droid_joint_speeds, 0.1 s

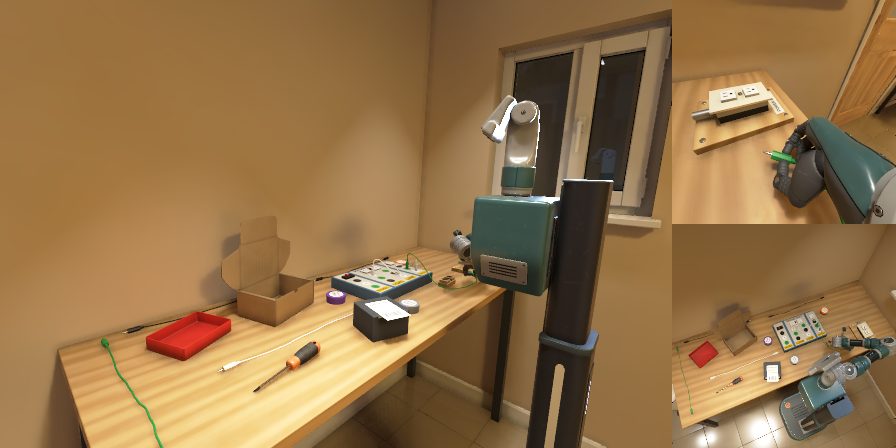R joints 91 85 -125 134 43 -109 -160, 305 -443 23, 39 -38 -84, -69 -72 0, 1, tips 18 35 106, 18 57 108, 7 45 62, -10 42 56, -22 42 51. Torso joints 667. Base. Camera -202 918 453, 68 -71 -16, -72 -70 2

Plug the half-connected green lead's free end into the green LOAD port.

[-0.16, -0.39, 0.13, 0.11, 0.91, -0.02, 0.53, 1.00, 0.000, 0.000, 0.000, 0.000, 0.000, 0.000, 0.000, 0.000, 0.000, 0.000, 0.000, 0.000, 0.000, 0.000, 0.000, 0.000, 0.000, 0.000, 0.00]
